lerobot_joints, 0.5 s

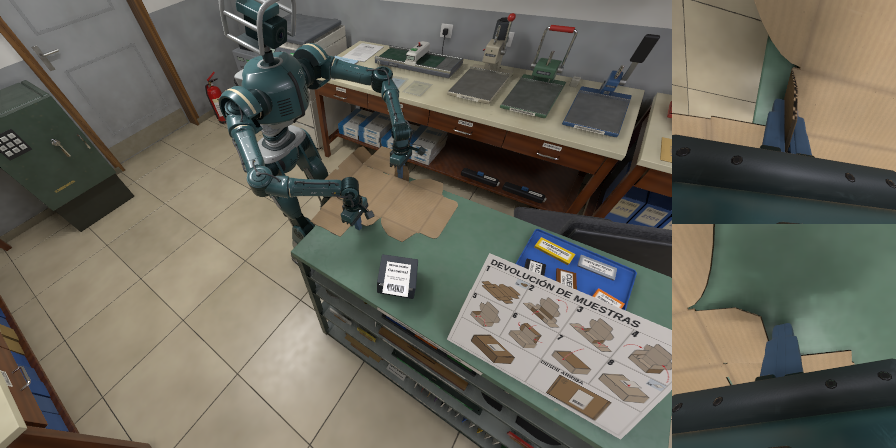R joints 68 34 -77 71 74 -79 35, 568 -218 867, 7 7 -100, 1 -100 -7, 0. L joints 81 21 -99 68 84 -72 49, 567 120 875, 8 -1 -100, 1 -100 1, 2. Torso joints 433. Base. Camera 1018 -816 1786, -44 47 -76, 80 59 -10
{"right_j1.pos": 67.9, "right_j2.pos": 34.3, "right_j3.pos": -77.2, "right_j4.pos": 70.7, "right_j5.pos": 73.7, "right_j6.pos": -78.5, "right_j7.pos": 34.5, "right_grip.pos": 0, "left_j1.pos": 80.9, "left_j2.pos": 21.4, "left_j3.pos": -98.9, "left_j4.pos": 68.2, "left_j5.pos": 83.5, "left_j6.pos": -72.1, "left_j7.pos": 49.4, "left_grip.pos": 2, "t1.pos": 432.6, "forward.pos": 0.0, "left.pos": 0.0, "turn_left.pos": 0.0}

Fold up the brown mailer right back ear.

{"right_j1.pos": 68.4, "right_j2.pos": 33.6, "right_j3.pos": -78.6, "right_j4.pos": 69.8, "right_j5.pos": 74.7, "right_j6.pos": -77.1, "right_j7.pos": 34.7, "right_grip.pos": 0, "left_j1.pos": 80.8, "left_j2.pos": 21.4, "left_j3.pos": -99.0, "left_j4.pos": 68.1, "left_j5.pos": 83.5, "left_j6.pos": -72.0, "left_j7.pos": 49.4, "left_grip.pos": 0, "t1.pos": 432.5, "forward.pos": 0.2, "left.pos": 0.0, "turn_left.pos": 0.0}
